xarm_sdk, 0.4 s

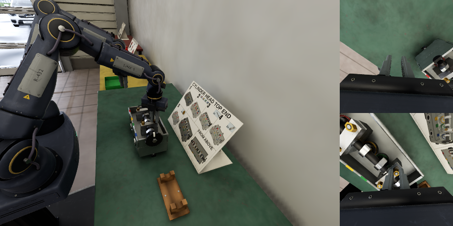R 529 -66 168, 0 0 -100, 72 -70 0, 12. L 473 280 207, 0 0 -100, 49 -87 0, 23. Base. Camera 297 -611 629, 41 71 -58, 88 -46 5
right.set_servo_cartesian([529.1, -65.8, 168.2, 179.9, 0.0, 45.9])
right.set_gripper_position(94)
left.set_servo_cartesian([472.6, 279.8, 206.9, 179.8, -0.2, 29.6])
left.set_gripper_position(179)
base.move(0.0, 0.0, 0.0)

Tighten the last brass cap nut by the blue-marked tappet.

right.set_servo_cartesian([529.0, -64.7, 169.6, 179.9, 0.0, 45.4])
right.set_gripper_position(179)
left.set_servo_cartesian([472.5, 279.9, 206.8, 179.8, -0.2, 29.6])
base.move(0.0, 0.1, 0.0)
